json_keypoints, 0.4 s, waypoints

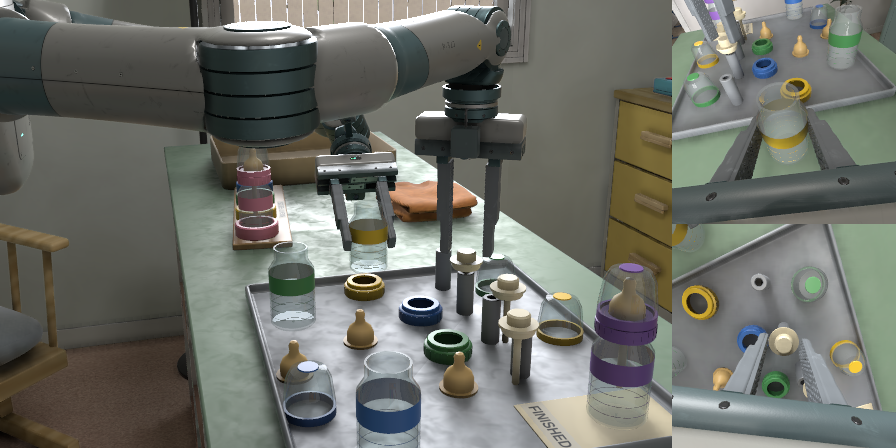R 675 -362 102, 0 0 -100, 82 -58 0, 42. L 608 -164 51, -13 -86 -50, -99 15 0, 55. Base. Camera 260 -1221 442, 26 91 -31, 96 -28 -2
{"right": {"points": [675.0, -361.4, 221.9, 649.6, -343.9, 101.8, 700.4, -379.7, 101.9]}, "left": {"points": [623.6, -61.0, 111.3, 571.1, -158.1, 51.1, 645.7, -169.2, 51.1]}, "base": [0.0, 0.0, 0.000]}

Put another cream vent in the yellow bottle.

{"right": {"points": [675.5, -361.6, 213.1, 650.1, -344.0, 93.0, 700.8, -379.9, 93.1]}, "left": {"points": [623.7, -60.7, 111.2, 574.1, -158.4, 51.1, 643.0, -168.6, 51.2]}}
